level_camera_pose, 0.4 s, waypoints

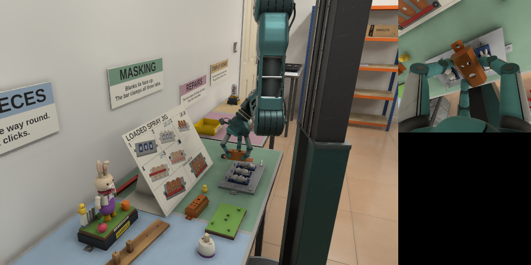R 156 508 1080, -2 100 -2, 97 2 24, 54, tips 0 -33 151, 34 20 153, -28 16 151. Base. Camera 601, 0 36 93, 100 0 0
R539627520498600498597502524054t500500500i500500500m500500500 B500500500

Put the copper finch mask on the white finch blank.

R544632512500600500599500514040t500505499i487492496m507495497
